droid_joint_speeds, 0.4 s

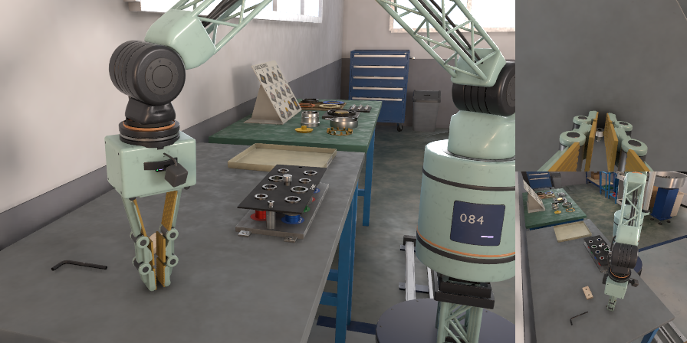R joints 35 55 71 -6 55 97, 801 -580 825, -5 -7 -100, 78 -62 0, 12. Torso joints 37. Base. Camera 1432 -188 1218, -91 -30 -29, -31 95 -1

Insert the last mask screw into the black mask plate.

[0.10, -0.13, 0.12, 0.21, 0.14, -0.30, 1.00, 0.000, 0.000, 0.000, 0.000]
